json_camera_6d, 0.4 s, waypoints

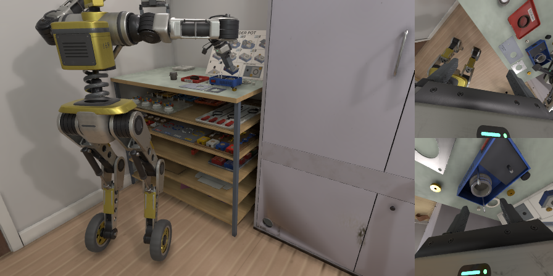R 118 -373 1330, 44 77 46, -25 -39 89, 70. L -252 -562 1240, 3 91 41, 100 -3 1, 110. Base. Camera 1156, -3 -91 -41
{"right": {"position": [0.118, -0.373, 1.330], "rotation": [-0.864, 0.502, -0.024, -0.251, -0.388, 0.887], "gripper": 0.070}, "left": {"position": [-0.252, -0.562, 1.240], "rotation": [-0.021, -0.408, 0.913, 0.999, -0.033, 0.008], "gripper": 0.110}, "base": [0.000, 0.000, 0.000]}

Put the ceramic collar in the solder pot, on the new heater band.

{"right": {"position": [0.136, -0.392, 1.338], "rotation": [-0.535, 0.630, -0.563, -0.816, -0.212, 0.538], "gripper": 0.070}, "left": {"position": [-0.252, -0.562, 1.240], "rotation": [-0.021, -0.408, 0.913, 0.999, -0.033, 0.008], "gripper": 0.110}, "base": [0.000, 0.000, 0.000]}
